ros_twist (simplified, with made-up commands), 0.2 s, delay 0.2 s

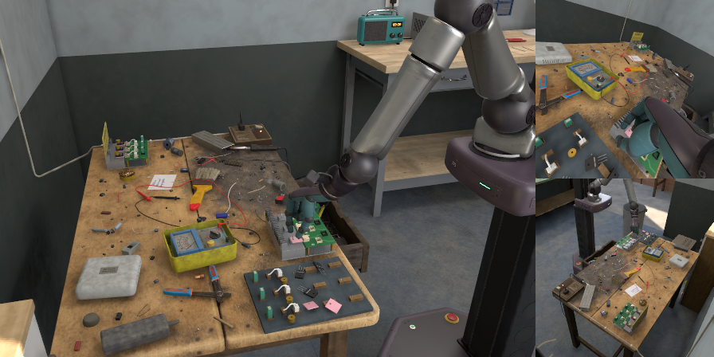R 566 -22 96, 26 9 -96, 38 -92 1, 4, tips 15 33 124, 15 61 126, 7 43 74, -10 40 66, -21 39 60. Base. Camera 860 867 714, -22 -86 -46, -97 25 -1

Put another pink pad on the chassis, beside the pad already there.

twist: {linear: {x: 0.020, y: 0.113, z: -0.001}, angular: {x: 0.11, y: -0.12, z: 1.05}}
gripper: {position: 0.005}
thumb: {thumb_x: 0.000, thumb_y: 0.000, thumb_z: 0.000}
index: {index_x: 0.000, index_y: 0.000, index_z: 0.000}
middle: {middle_x: 0.000, middle_y: 0.000, middle_z: 0.000}
ring: {ring_x: 0.000, ring_y: 0.000, ring_z: 0.000}
little: {little_x: 0.000, little_y: 0.000, little_z: 0.000}
cmd_vel: {linear: {x: 0.000, y: 0.000}, angular: {z: 0.00}}
